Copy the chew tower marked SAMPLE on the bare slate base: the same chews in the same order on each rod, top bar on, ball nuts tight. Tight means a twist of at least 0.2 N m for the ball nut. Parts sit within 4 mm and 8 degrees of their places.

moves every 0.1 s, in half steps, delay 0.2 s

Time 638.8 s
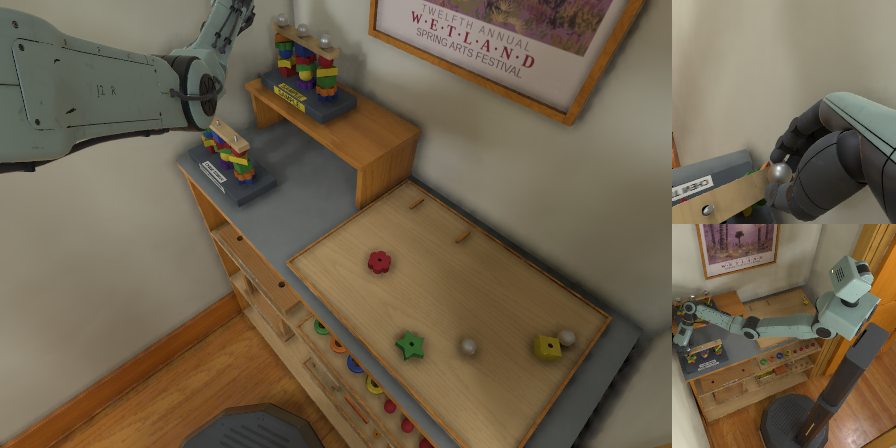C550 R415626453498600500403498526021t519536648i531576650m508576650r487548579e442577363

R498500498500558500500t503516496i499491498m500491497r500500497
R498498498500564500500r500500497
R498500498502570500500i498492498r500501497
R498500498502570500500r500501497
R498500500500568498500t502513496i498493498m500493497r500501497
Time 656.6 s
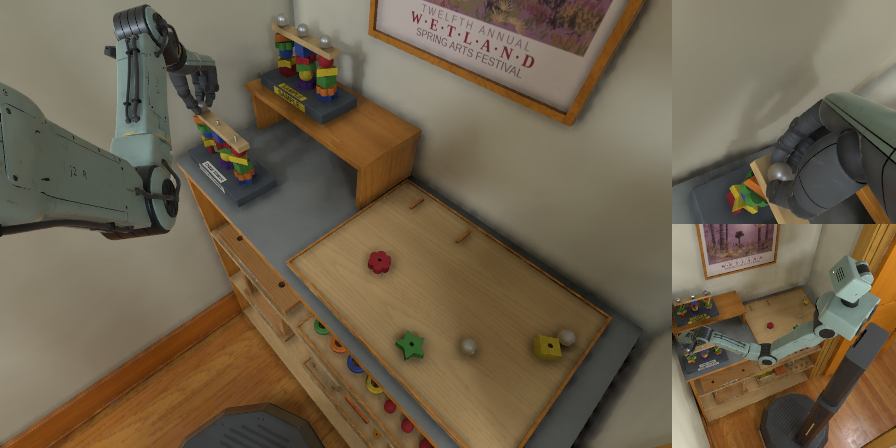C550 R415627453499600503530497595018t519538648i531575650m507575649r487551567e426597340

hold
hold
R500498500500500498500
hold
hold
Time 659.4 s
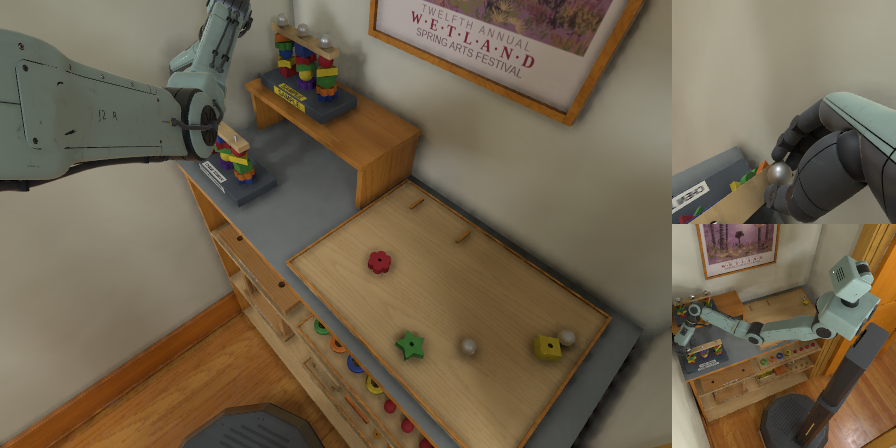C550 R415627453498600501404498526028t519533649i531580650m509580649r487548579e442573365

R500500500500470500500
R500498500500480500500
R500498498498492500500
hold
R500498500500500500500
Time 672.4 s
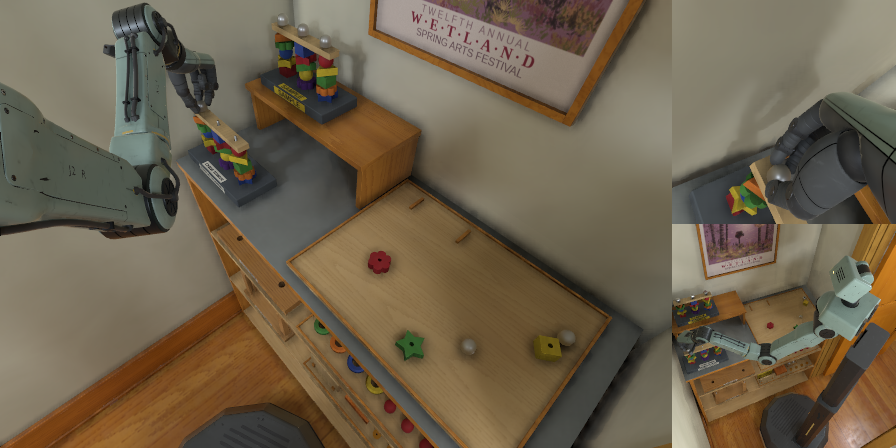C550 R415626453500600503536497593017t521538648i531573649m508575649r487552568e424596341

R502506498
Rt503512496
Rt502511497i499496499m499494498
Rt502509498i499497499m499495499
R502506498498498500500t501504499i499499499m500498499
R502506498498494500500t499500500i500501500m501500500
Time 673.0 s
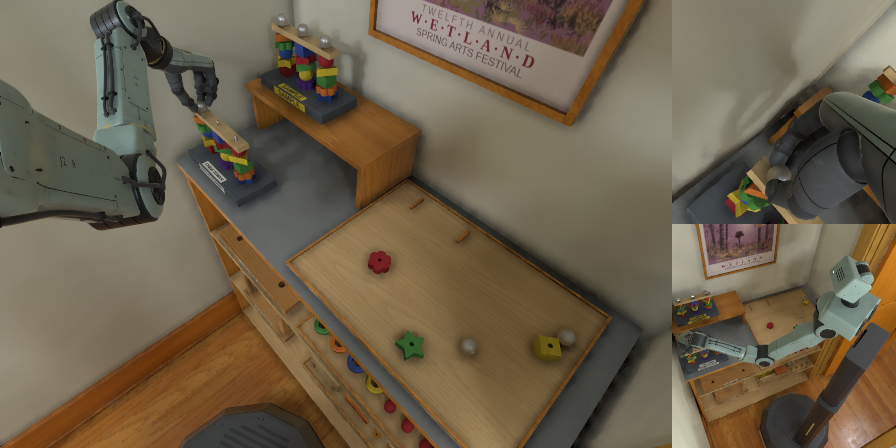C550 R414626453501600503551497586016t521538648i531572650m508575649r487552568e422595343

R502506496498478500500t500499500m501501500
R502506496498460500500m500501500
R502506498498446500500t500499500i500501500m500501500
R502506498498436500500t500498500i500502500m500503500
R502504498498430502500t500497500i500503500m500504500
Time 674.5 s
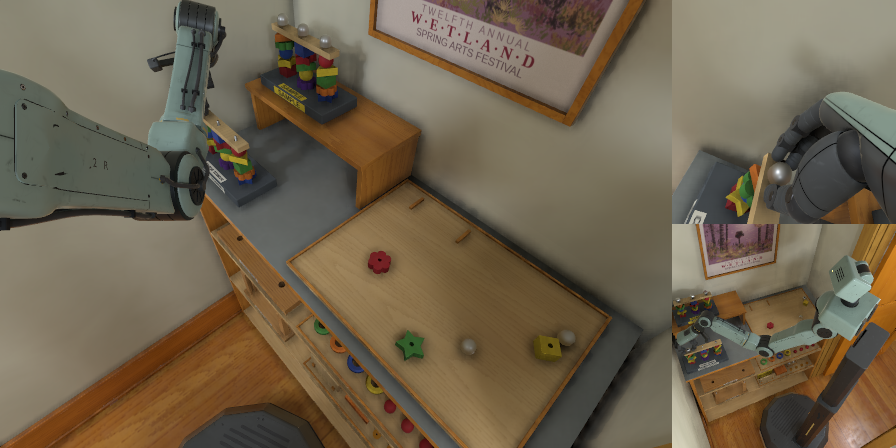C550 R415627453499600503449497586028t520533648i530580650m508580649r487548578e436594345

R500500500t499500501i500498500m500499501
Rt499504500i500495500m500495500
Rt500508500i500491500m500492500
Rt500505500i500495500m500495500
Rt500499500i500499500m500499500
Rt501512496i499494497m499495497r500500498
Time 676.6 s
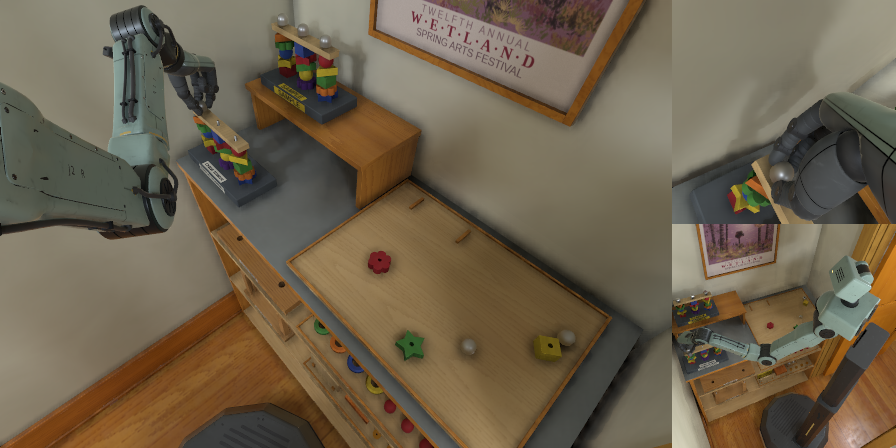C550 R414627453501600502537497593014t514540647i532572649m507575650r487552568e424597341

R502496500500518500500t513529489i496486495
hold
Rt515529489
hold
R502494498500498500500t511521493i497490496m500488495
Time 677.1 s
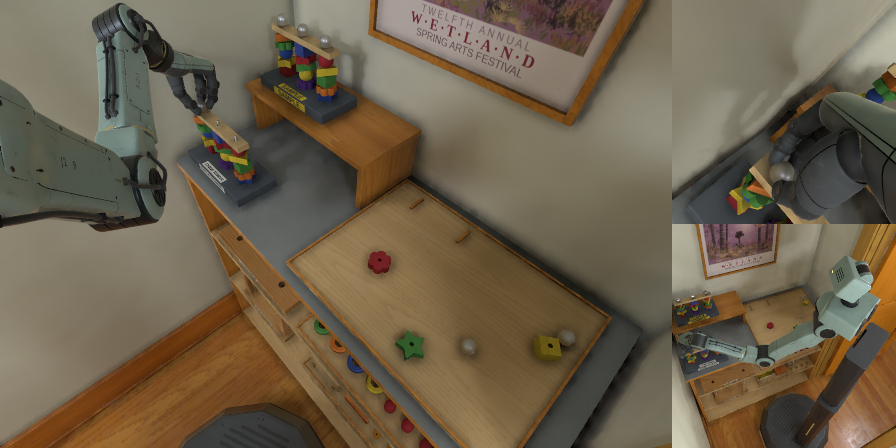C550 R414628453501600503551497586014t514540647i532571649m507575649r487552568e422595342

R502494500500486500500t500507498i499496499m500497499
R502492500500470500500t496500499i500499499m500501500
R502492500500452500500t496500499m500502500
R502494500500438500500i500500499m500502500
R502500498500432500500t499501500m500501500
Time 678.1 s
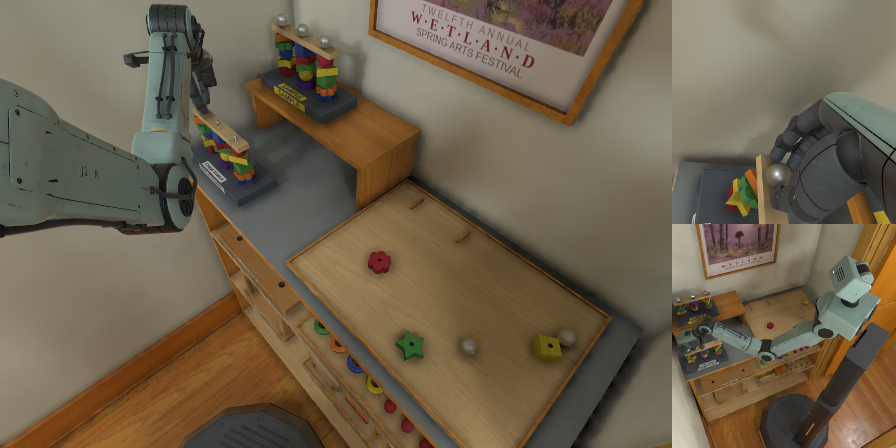C550 R415626453500600502466498594028t516533648i532579650m507581650r487551571e434596343

R500502498500440502500r500498505
R500504500500452502500r500498505
R500504500500474502500t501500500
hold
hold
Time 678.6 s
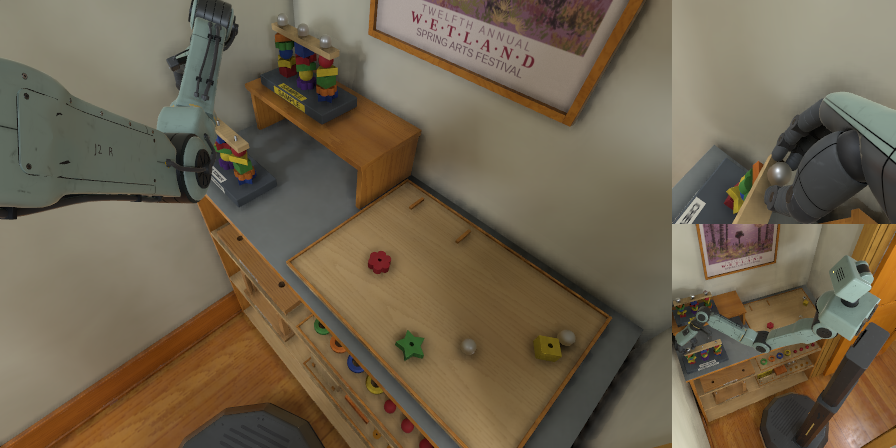C550 R415627453498600502427497568029t519532649i531580650m508580650r487548579e439590351

hold
hold
R500500500t500502500i500499500m500498500
Rt500506500i500495500m500495500
Rt500509500i500492500m500492500
Rt500504500i500491500m500496500
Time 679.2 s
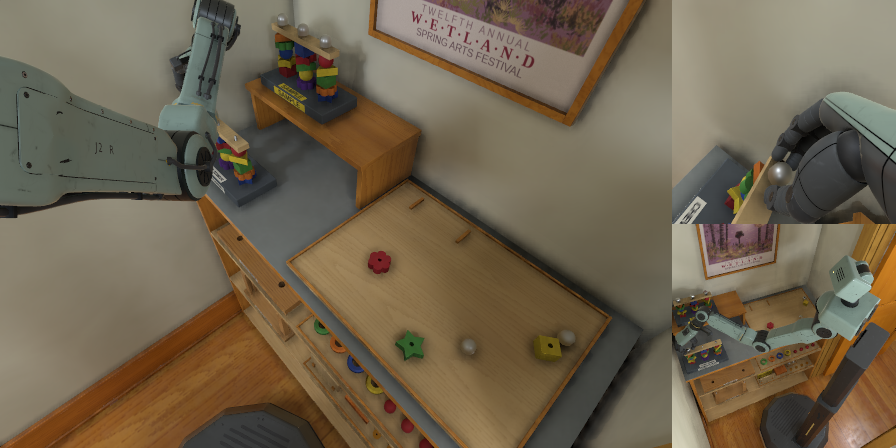C550 R415627453498600502427497568028t519533649i531580650m508579650r487548580e439590351

Ri499500500m500499500
Rt502514496i498496498m500494497r500500498
Rt503526491i498491496m500489495r500500496
Rt503527490i498488496m500487494
R500498500500502500500t503527490i498487496m499486494r500500496
R500498500498512500500t503527490r500500497
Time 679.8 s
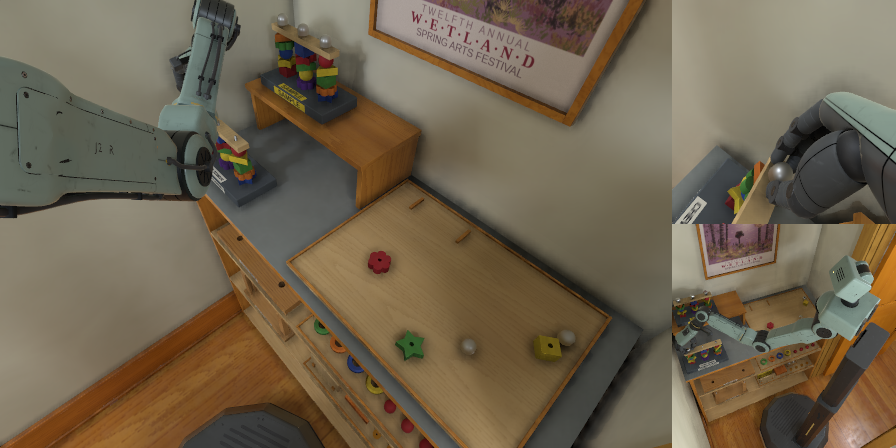C550 R415627453498600502427497568017t519539648i531575649m508575650r487548577e439590351

R500498500500526500500i498486496m499485494r500500497
R500498500500542500500t504530488i498485495m500485493r500501497
R500498500500556500500t506530488r500501497
R500498500500562498500i497487495m500484493r500501497
R500498500500564498500t508530488r500501497
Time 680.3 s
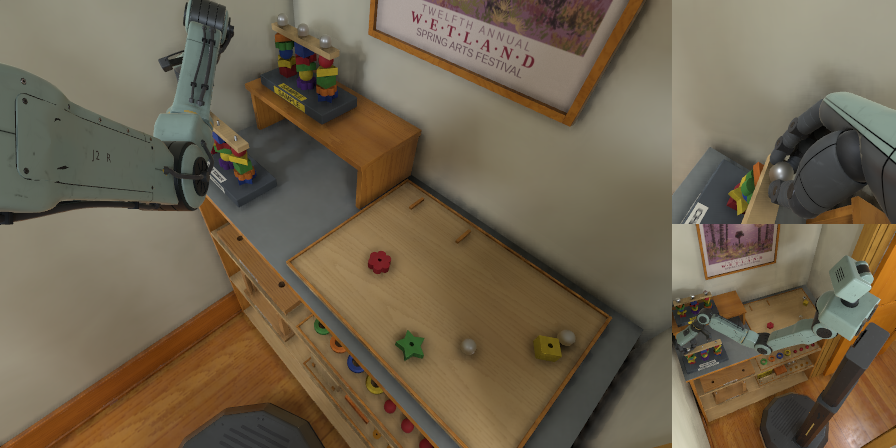C550 R415627453498600501445498584016t516539648i532573649m508575650r487549572e436594345

R500498500502564498500
R500498500502560498500t513530488m498482492r500501498
R502498500500550498500
R502496500500536500500t517529489r499501499
R500496502500518500500
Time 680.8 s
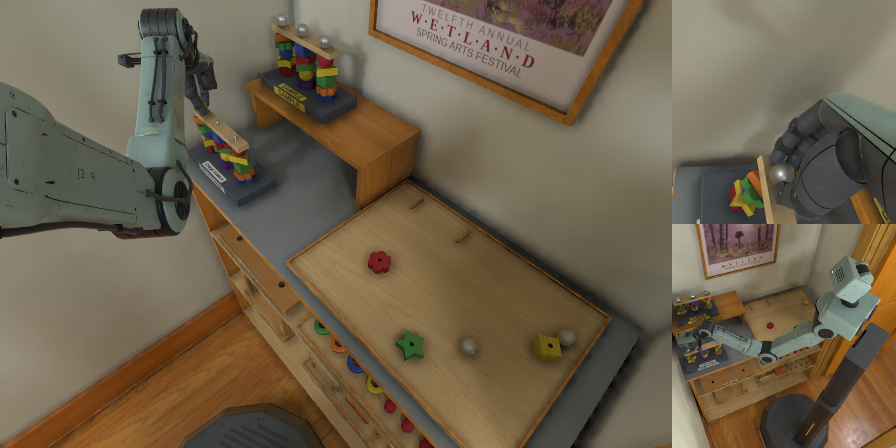C550 R415627453500600502500498600014t511541647i532573649m508575650r487551568e429598340

Ri496485495m500484493r500501500
hold
hold
R500494502500486500500t510520494i498490497m500490496
R500494502500470500500t502505499i500497499m500498499
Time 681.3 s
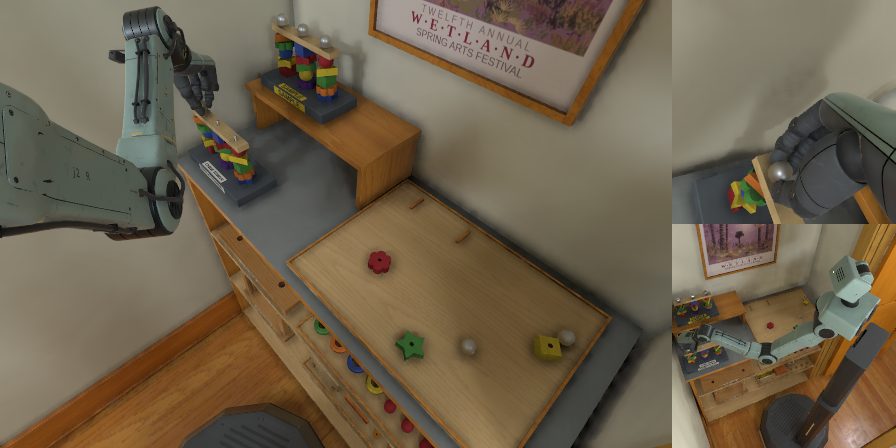C550 R415627452500600502512498599015t515540647i531574650m508574650r486552567e428598340

R500494502502454500500t499500500i500500499m500501500
R498494500502438500500t498500500
R500496498500434502500t498501499i499500500m500501500
R502502500500438502500t499501499i500501500m500501500
R500506500500450502500t500498499i500503500m500504499
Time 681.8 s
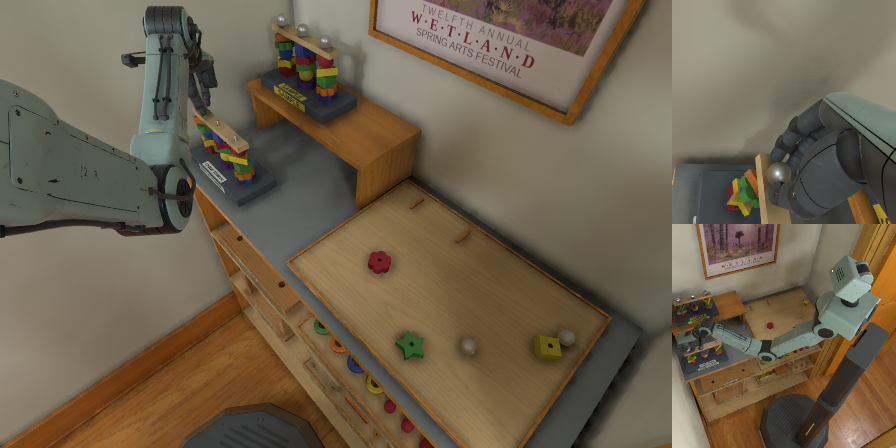C550 R415627453500600502472498596020t515537648i532576649m508576650r486552567e434596343

R500504498500474502500t502495500i500505500m500506500r500498504
Rt504495500m500504500r500497507
Rt504497501i499501500m500501500r500497508
Rr500499507
Rr500500505
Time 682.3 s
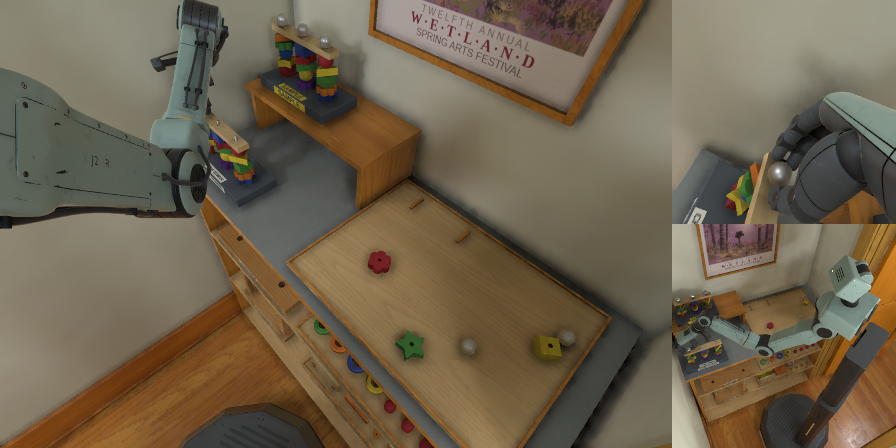C550 R415627453498600502445497584030t517532648i531581650m508581650r487549573e437594346

Rt501501500i500501500r500500504
Rt501504500i500497500m501496500r500500502
Rt501508500i500493500m501493500
Rt501510500i500490500m500490500
Rt500504500i500496500m499500500
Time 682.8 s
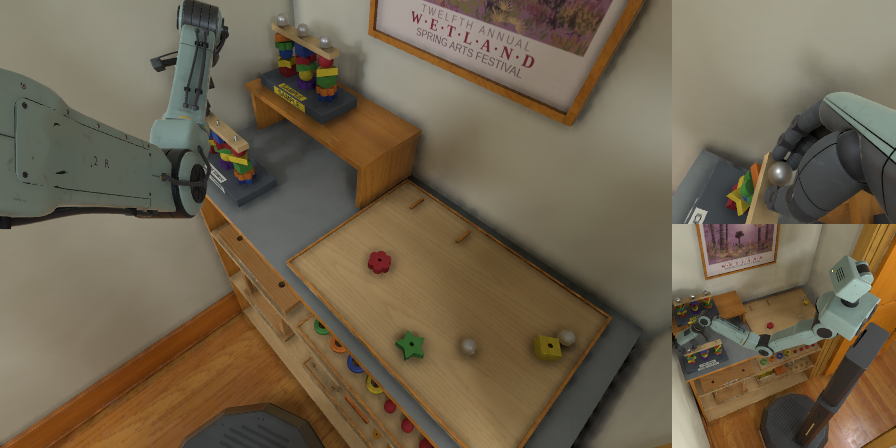C550 R415627453498600502446497584026t519534649i531579650m508578650r487548580e437594346

Rt501507498i499498499m499496498r500500499
Rt502519493i498493497m500491495r500500497
Rt503526490i498488495m500486494r500500496
Rt502521493i499490497m500489496
R500498502500506500500i498489497m499488496r500500497
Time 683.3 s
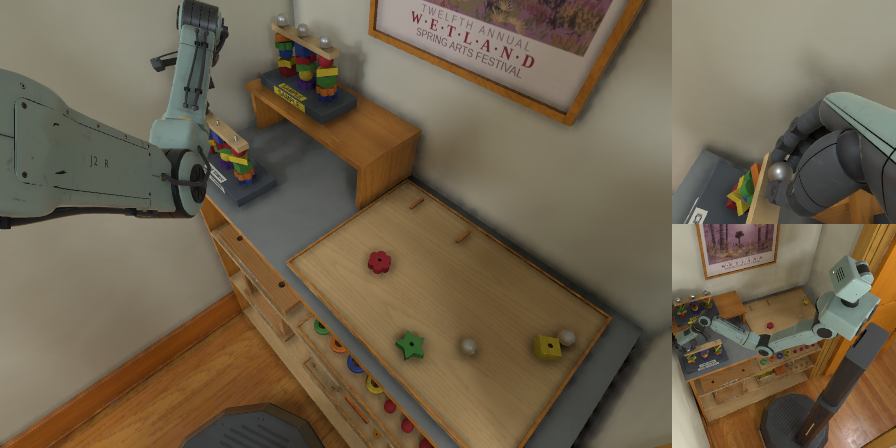C550 R415627453498600502446497584018t520539648i531575650m508576650r487549578e437594346

R500498502500516500500r500500497
R498498500500532500500t502522492r500500497
R500498500500548500500t504526491i498488496m500487495r500501497
R500498500500556498500t506529489i498487495m500485493r500501497
R500498502500558498500t508530488i498486495m499484492r500501497
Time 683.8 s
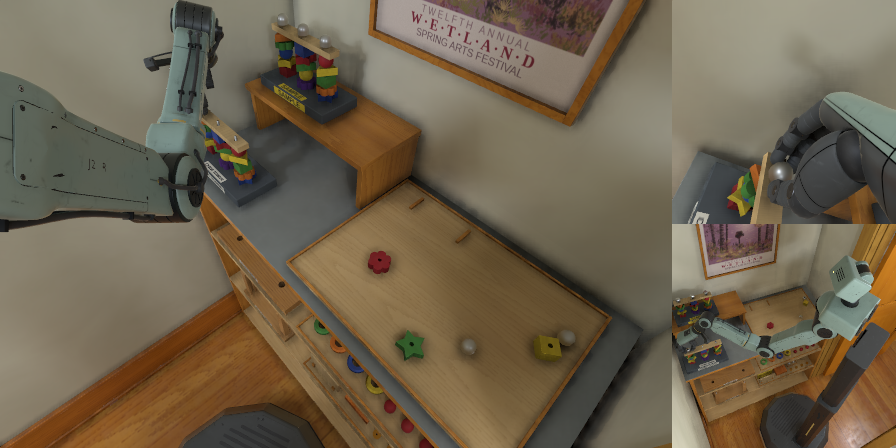C550 R415627452498600502461498592016t516539648i531574650m508575650r487549573e434596343

R500498502500558498500t510530488m499483492r500501497
R502498500500558498500t513530488i497488496
R504496500500552498500i497489496r500501498
R504496500500540498500
R504496500500526498500t515530489m499482492r500501499
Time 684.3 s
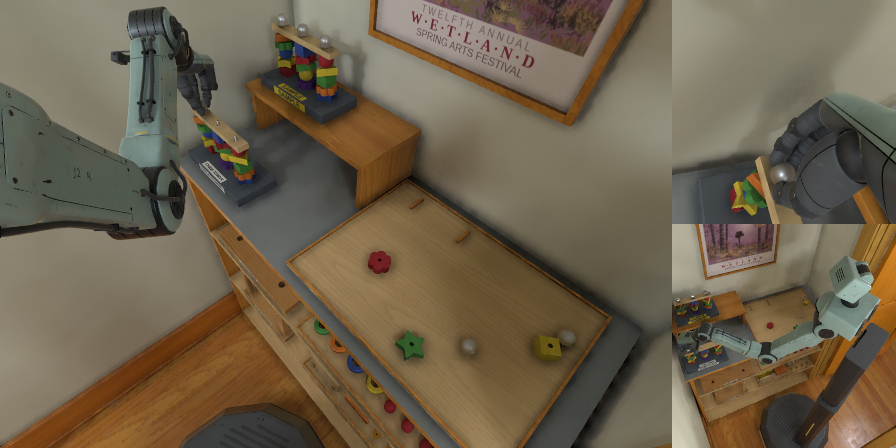C550 R414627453500600502509498600015t513540647i532572649m508576650r487550569e428598340

hold
Rt518529489
hold
Rt515526491i497489496m498485493
R500496500500492500500t506512497i498494498m499494498
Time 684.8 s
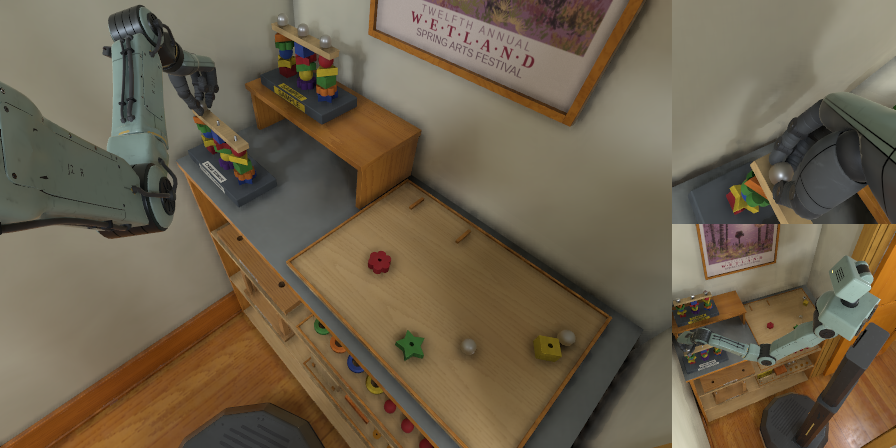C550 R415627453501600502528498596015t512540647i532572649m509576650r486552567e425597341

R498494500500478500500t497500500i500499500m501503501
R496494500500458502500
R498496500500442502500t497500499i500499499m501503500
R500498498500438500500t499501499m500501500
R500502498500444502500t500499499i499501499m500502499
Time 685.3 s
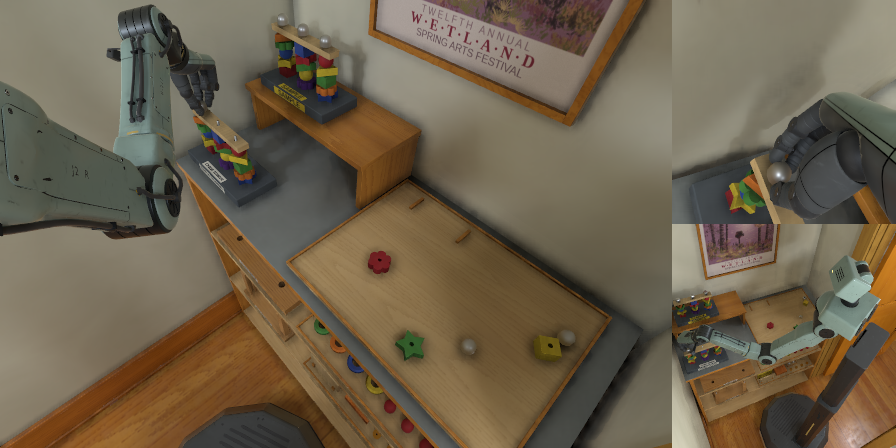C550 R415627453500600502505498600020t513537648i533575650m509577650r486552567e429597341

R502504500500456502500t501494500i499505500m500505500r500499502
R504504500500476502500t505494500i499507500m499506499r500498506
Rt506496501i499505501m499502500r500497508
Rt505499501i499501501m499499500r500498508
Rr500499506
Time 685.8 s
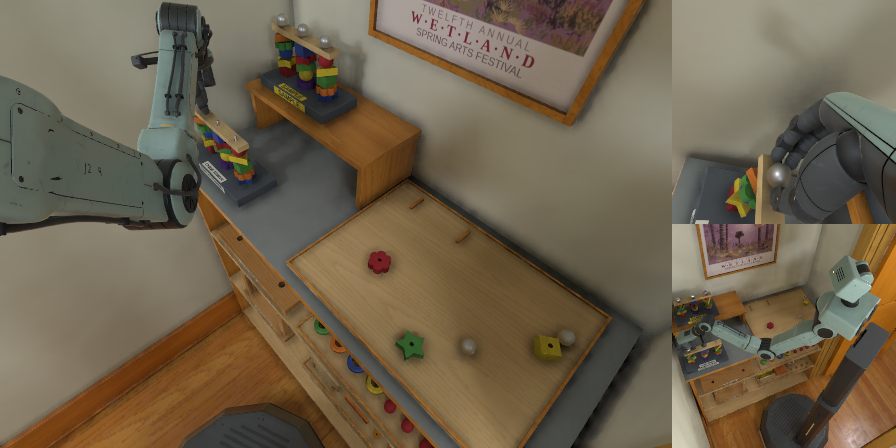C550 R415627453499600502467498594031t515532648i531580649m509583650r487550571e434596343

Rt501501500m500498500r500500504
Rt501501500i500499500m500499500
Rt501504500i500495500m500496500
Rt501508500i500494500m500493500
Rt500510500i500494500m500495500
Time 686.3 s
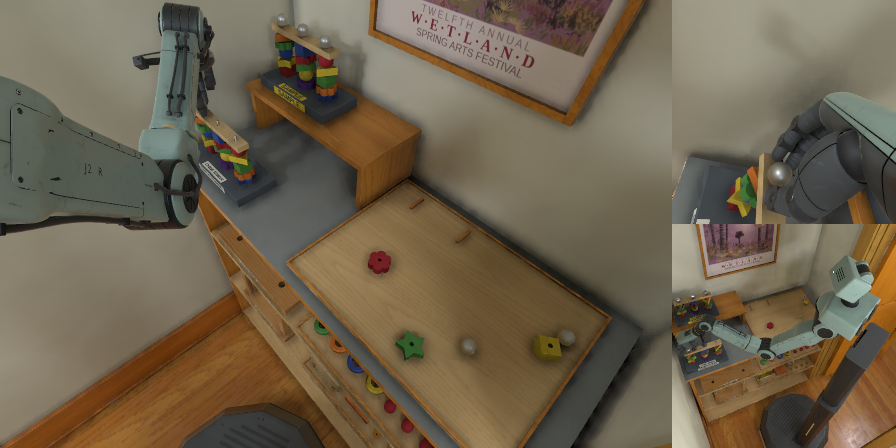C550 R415627453499600502467498594029t519532649i531580650m508580650r487548579e434596343

Rt500504500i500499500m500495500
Rt501507498i499495498m500496498
Rt502519493i498489496m499490495r500500497
Rt503527490i498485495m499487494r500500496
hold
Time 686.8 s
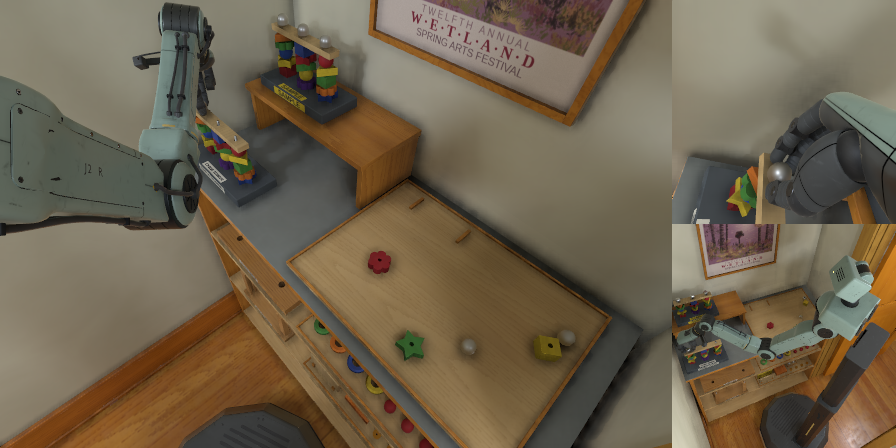C550 R415627453499600502467498594020t519537649i531576650m508576651r487548579e434596343

R500498500500506500500t503527490i498485495m500487495r500500497
R498498500500516500500t503528490i497485495r500500497
R498498498502532500500t503528489i497484495m499486494r500500497
R498498498502544498500t505530489r500501497
R500498500500550498500t507530488m499484493r500501497
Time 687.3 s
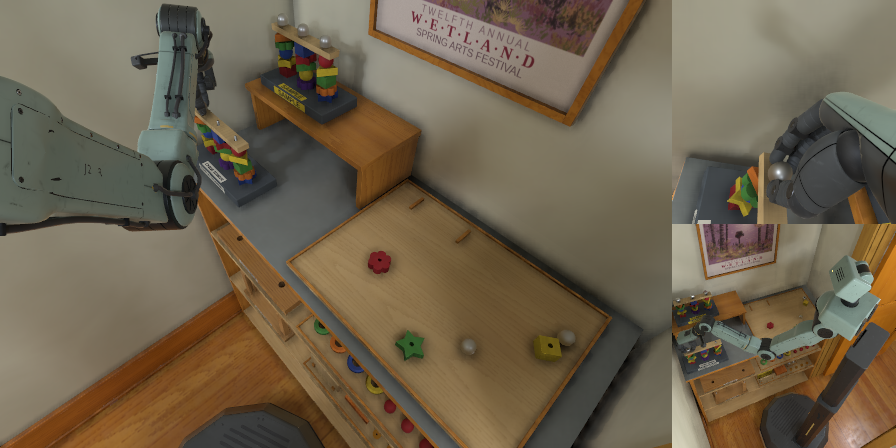C550 R415627453499600502476498597016t518539648i531573650m508574650r487548573e432597341

R500498500500554500500r500501497
R500498500500554500500t511529489r500501497
R502498500500552498500
R502498498500546498500t515528490i497489496r500501498
R504498498500538498500t518527490r500502499
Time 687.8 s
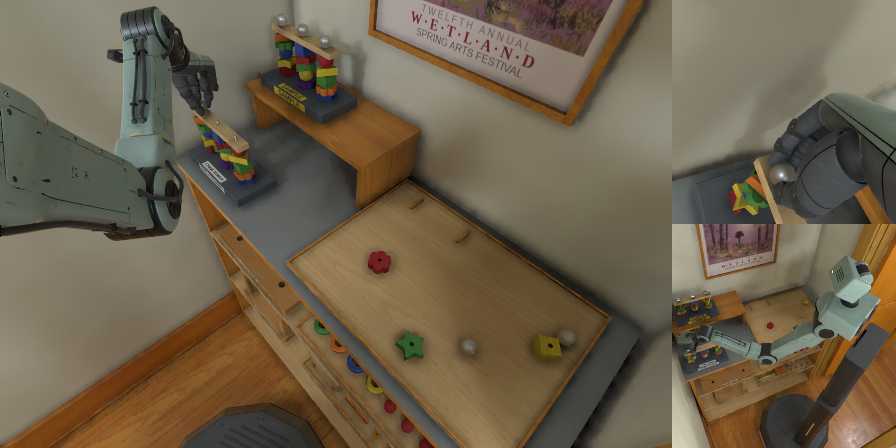C550 R414627453500600502523498597014t511540647i532570649m508576650r487550569e425597340

R506498497498524498500t520526491i497491496m499483492
Rt519525491m499485493
R498496500t517524492i496487495m499490495
R498496500500502500500i495485494
Rt518524491
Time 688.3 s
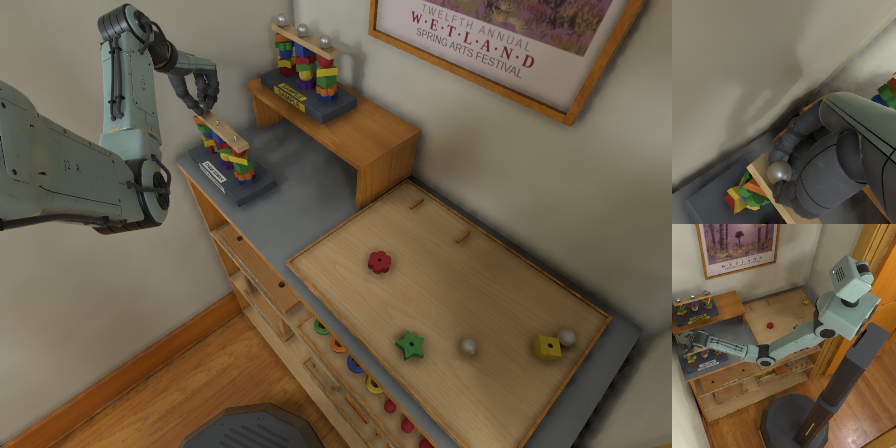C550 R415628453501600502545497590013t513541647i533573650m508572649r487552567e423596342

Rt514522492i496486495
R498494500500492500500t508510497i499493498m500496498
R498494500500478500500t500499500i501500500m501500500
R500494500500460500500m500501500
R500494500500444500500i500501500m500501500
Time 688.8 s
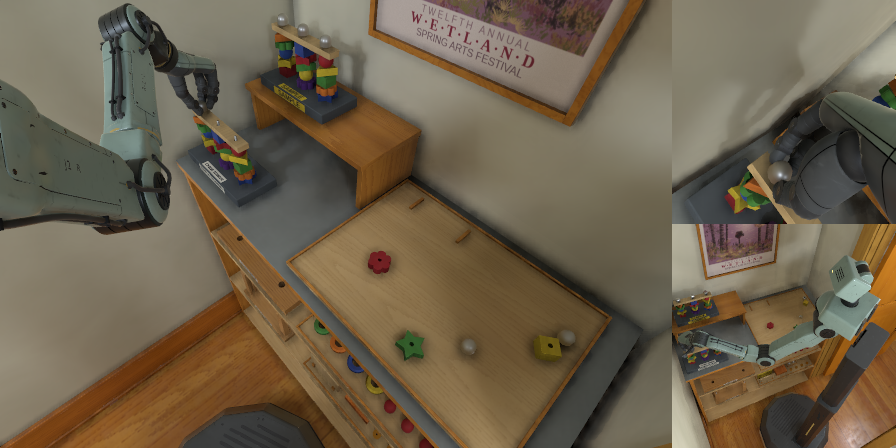C550 R415628453501600502542498591014t513540647i532574650m507572649r487552567e423596342

R498496500500434500500t500501500m500501500
R500498498500432502500t500500499i499501499m500501499
R502500498500432502500t501495500i499505500m500505500r500499502
R502502500500438502500t505494501i499506500m501506500r500498506
R502504500500446502500t506494501i499504500m501506500r500499506
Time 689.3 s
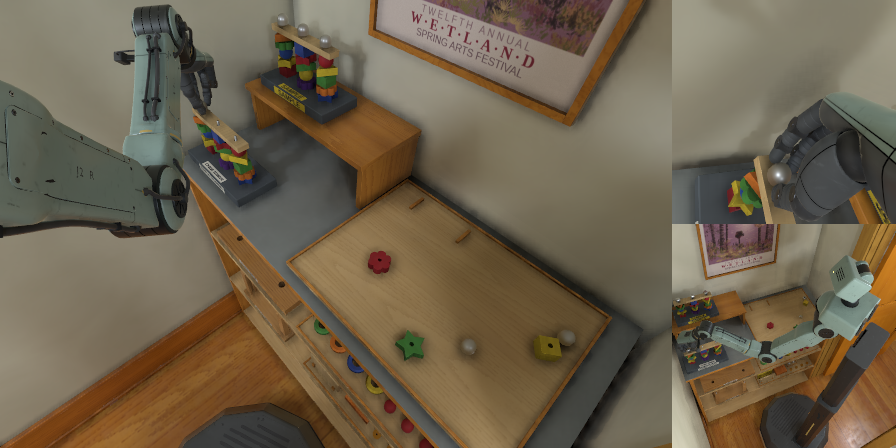C550 R415626453500600502490498599019t512537648i532576650m507576650r487552567e430597341

R502504498500460502500t505498501i499501500m501502500r500499507
Ri499499500m501499500r500499506
Rr500498505
R500502498500500500500
hold
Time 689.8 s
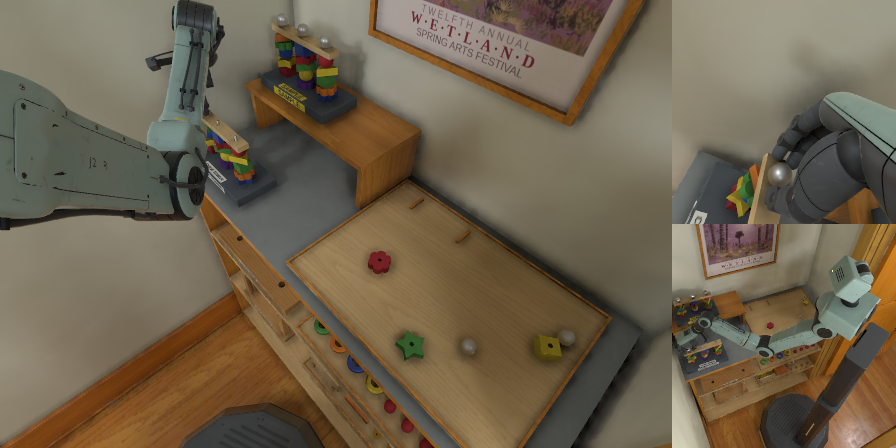C550 R415627453499600502450497586031t519532649i531581650m508582649r487550576e436594345

Rr500500501
Rt501503500i500496500m500497500
Rt501507500i500493500m500494500
Rt500510500i500495500m500491500
Rt500504500i500499500m499500500
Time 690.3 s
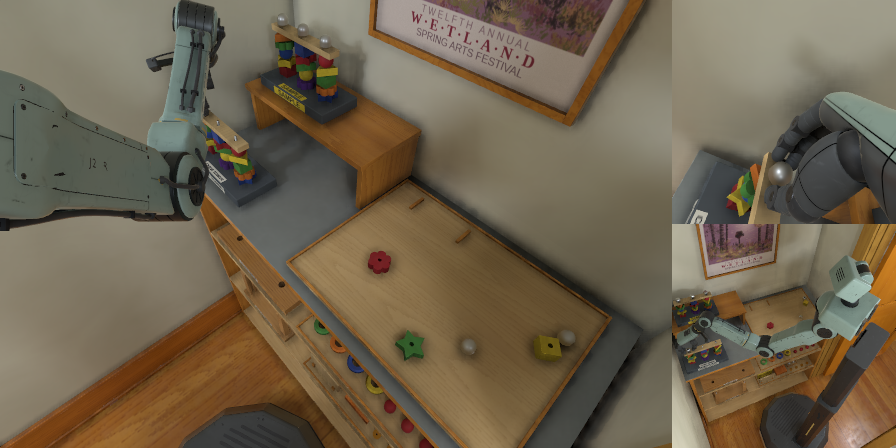C550 R415627453499600502450497586024t519535649i531577650m508578650r487548580e436594345

Rt500504499i500496499m499498499
Rt502516494i499490497m499492496r500500497
Rt503528490i498484495m500485494r500500496
Rt503523492i498487496m500488495
R500498500500506500500t502521493r500500497
R500498500500514500500r500500497
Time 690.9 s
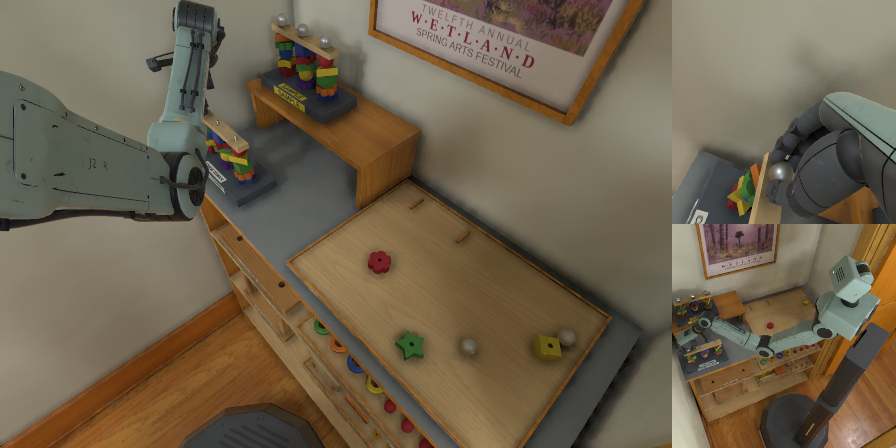C550 R415627453499600502450497586017t520539648i531574650m508576649r487549577e436594345

R500498500500530500500i498489497r500500497
R500500500500550500500r500501497
R500500500500562500500t505525491i497488496m499487495r500501497
R500498500500566498500t508528490i497488496m499485494r500501497
R500498502500560498500t510530488i497486494m499483493r500501497
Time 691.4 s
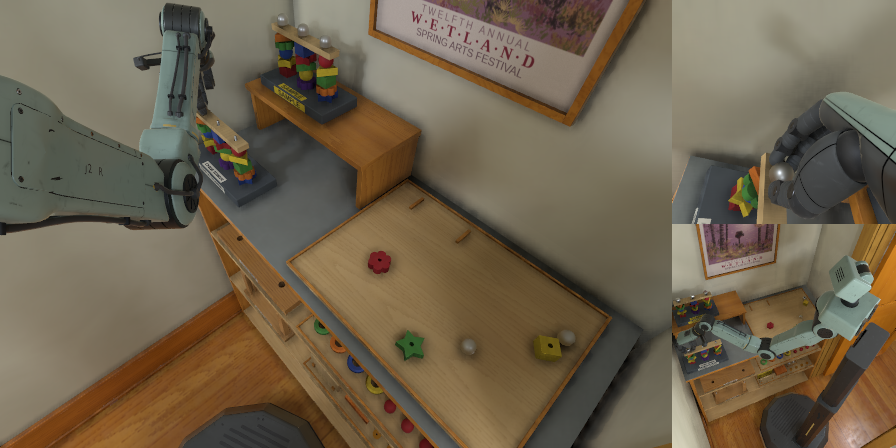C550 R415627453499600502477498597016t515539648i532572650m508576649r487549572e432597341

R502498502502548498500t513529489r500501497
R504496500502532498500t516529489i497488495m499482492r500501498
R506496501500516498500t519529489r500501499
hold
R506496501500502500500t521529489
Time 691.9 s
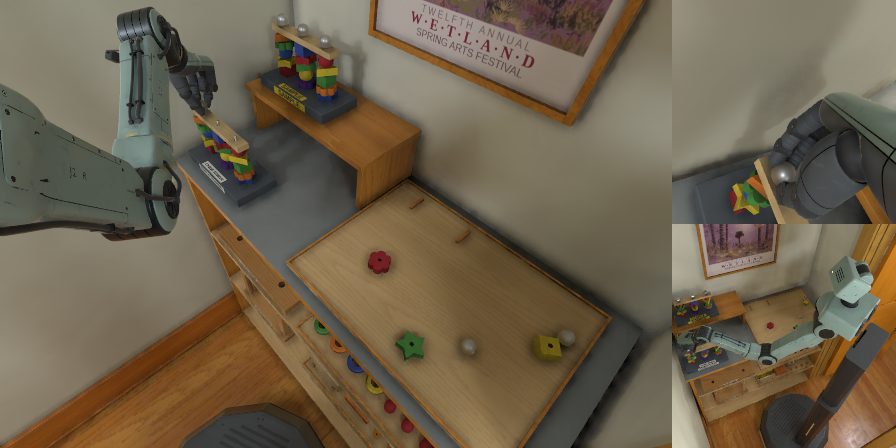C550 R414628453500600503518497598013t509541647i532569649m509577650r487551568e427598340

hold
Rt522528489
Rt509515496i498495498m499490496
Rt497500500i500499500m500499500
Ri500501500m500501500
Rt498500500
Rt500500499i500501499
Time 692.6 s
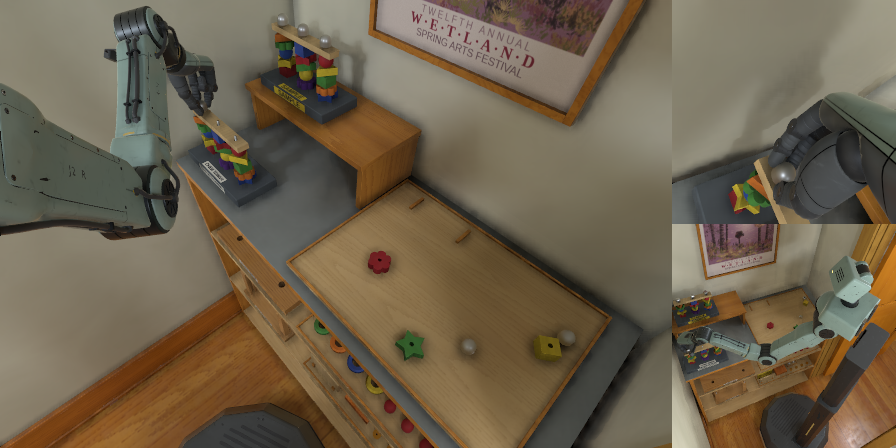C550 R414627453501600502520497598017t510539648i533570649m509578650r487551568e426597340

Rt500500499i499501500m500501500
Rt501496499i499504500m500505500r500500501
Rt505490500i500510500m500508499r500498506
Rt508490501i499512500m500506500r500499506
Rt507494501i498509500r500499507
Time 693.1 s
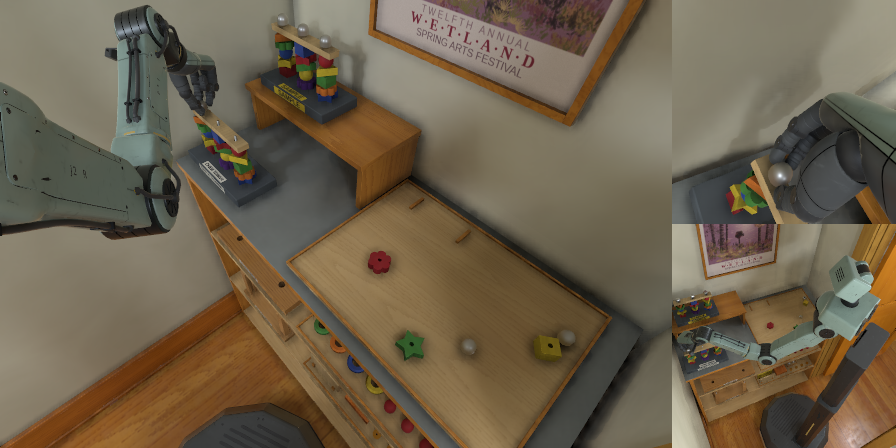C550 R415627453501600503521497598024t510536647i532576649m509582650r487551568e426597340

R498500500t504498501i498503500m500499500r500499506
Rt502500501i499499501r500499505
Rr500499503
hold
R502486498r500500501
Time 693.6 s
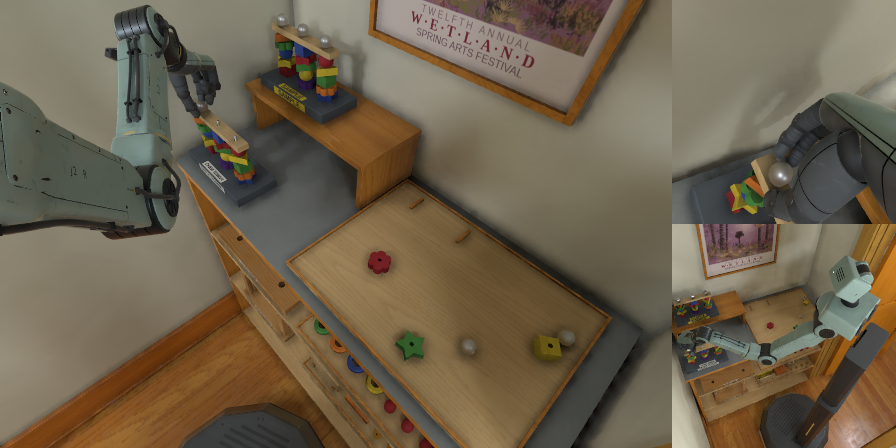C550 R415627453501600502521498598038t518528648i530585650m509585650r487549578e426597340

R502464498t501500500
R516450488
R538450464
R559462442498498500500
R573476428
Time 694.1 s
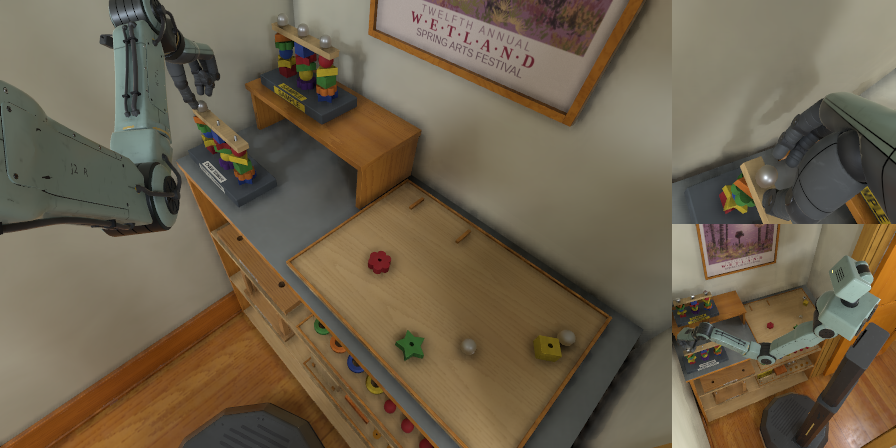C550 R419618449501600503521497598038t519528649i530584650m509585650r487549580e428598340

R580486423498498502500
R580490423
R579492425498498500500
R577494424498496500500
R580496423
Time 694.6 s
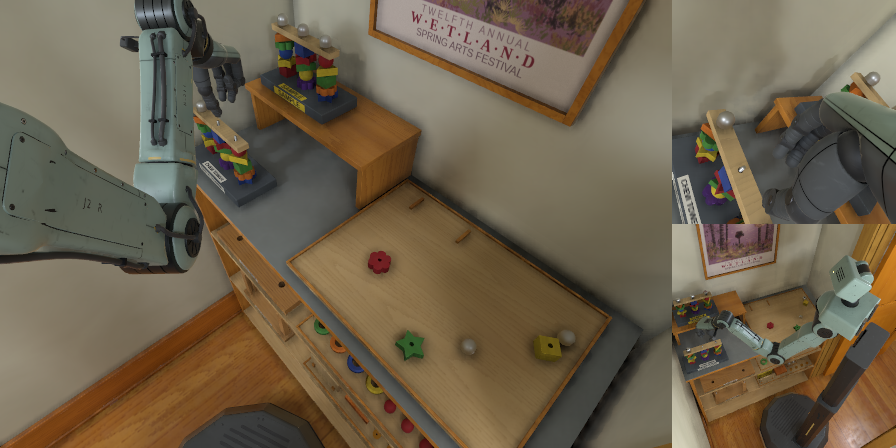C550 R440613429500600503519497598038t519528649i530584650m509585650r487549580e437606326

R582500421496498500500
R580506423
R580512423498498500500
R580516423
R580518423496498500500
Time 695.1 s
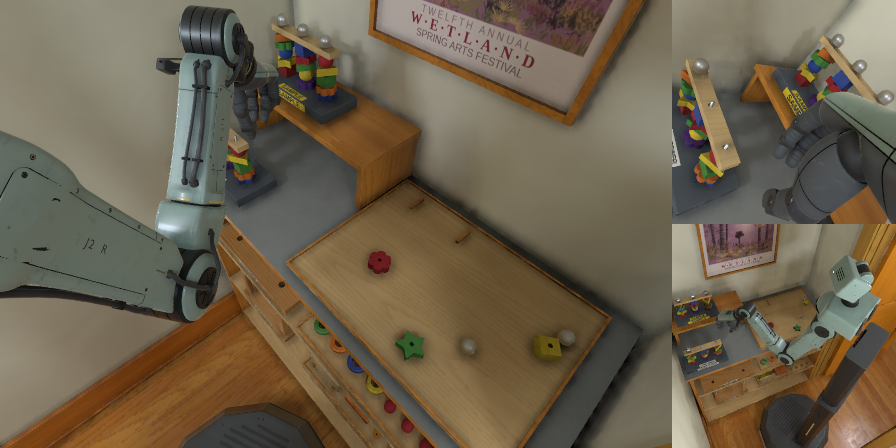C550 R462613408500600503516497599038t519528649i530584650m509585650r487549580e444611311

R577522424496498500500
R577528426498498500500
R577530426498498498500
R577530426498498498500
R575530426498498500500
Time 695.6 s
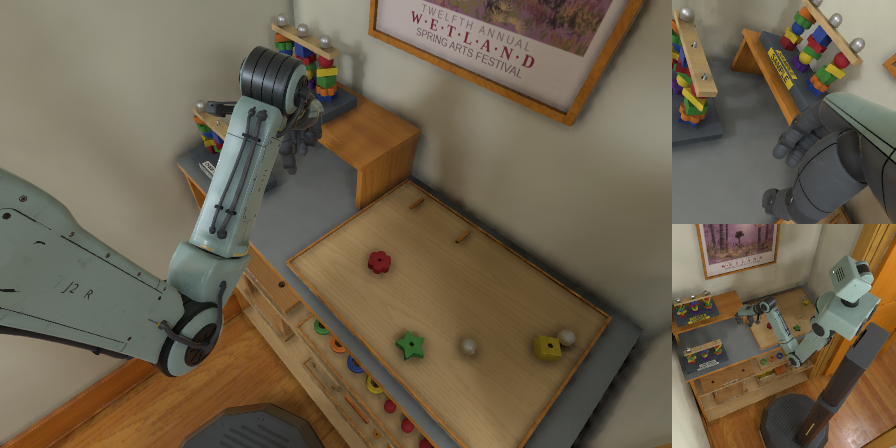C550 R481619389500600502514498599038t519528649i530584650m509585650r487549580e446614300

R575530426498498500500
R577528426
R577528426498498500500
R575530426
R577530426496498498500
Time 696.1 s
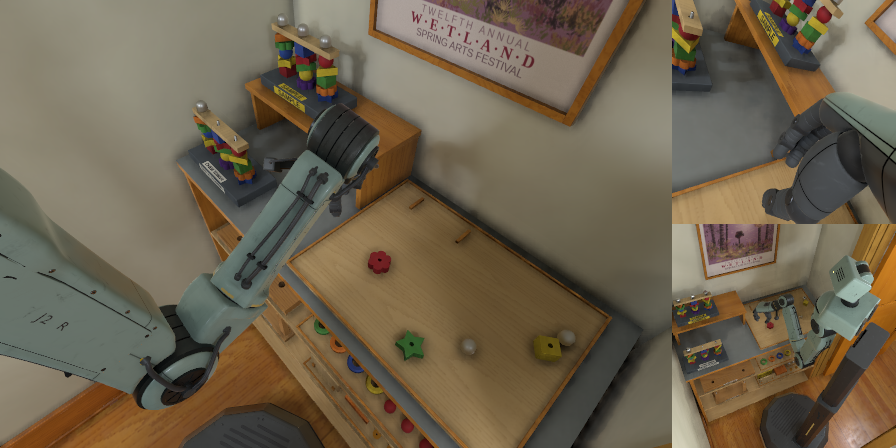C550 R504628366499600502512498599038t519528649i530584650m509585650r487549580e447615290

R577528428
R577528428498498500500
R577528426498498500500
R575528426
R575528428498498498500
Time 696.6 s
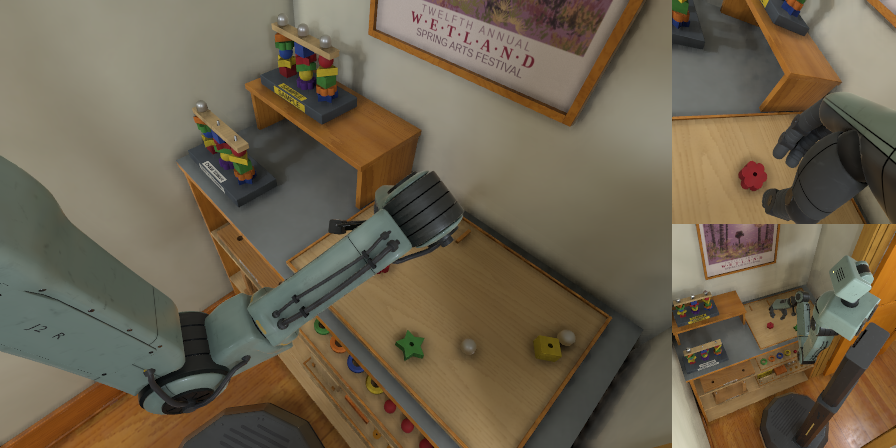C550 R526636345499600501510499600038t519528649i530584650m509585650r487549580e454614288

R577528428
R577528426496498500500
R575528426
R573528430
R570526434498498498500
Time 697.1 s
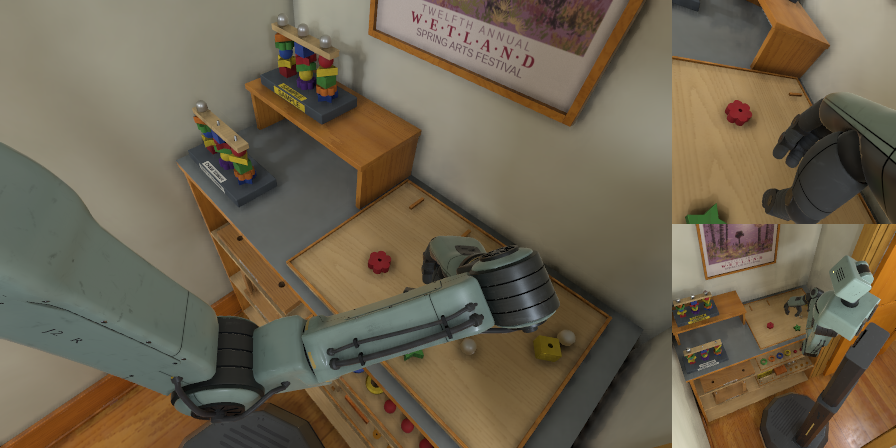C550 R547644325499600501508499600038t519528649i530584650m509585650r487549580e468611286

R554526448
R534530468
R516526486
R504512496
hold
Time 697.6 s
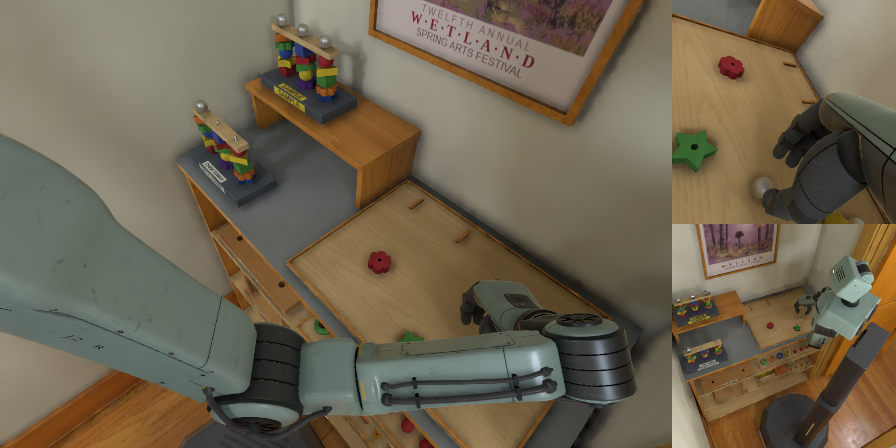C550 R559651313500600500507500600038t519528649i530584650m509585650r487549580e477607282

hold
hold
R500514502
R500530502
R500540502
